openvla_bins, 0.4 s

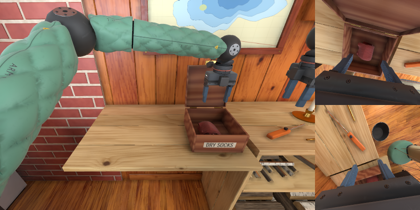R 504 -22 491, 0 87 49, -15 48 -86, 59. L 254 -26 585, 0 87 49, 100 0 -1, 83. Head -2 29. Camera 435, -1 -87 -49

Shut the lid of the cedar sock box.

128 128 128 128 128 128 137 128 60 121 128 128 128 176 128 128
